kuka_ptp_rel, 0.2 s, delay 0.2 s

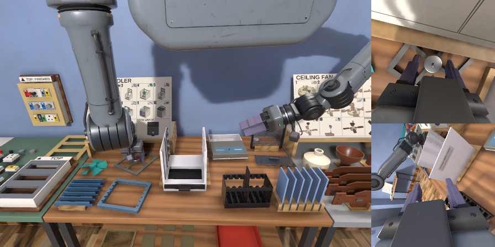R joints 38 76 -121 122 21 15 77, 189 -167 261, 30 85 -43, 47 -53 -71, 56. L joints -5 0 5 72 -8 -48 -8, 436 255 23, 34 -6 -94, -17 -99 0, 59. Torso joints 681. Base. Camera -417 140 608, 89 -14 -44, -17 -99 -3

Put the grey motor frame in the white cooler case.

L: GRIP(27.0)
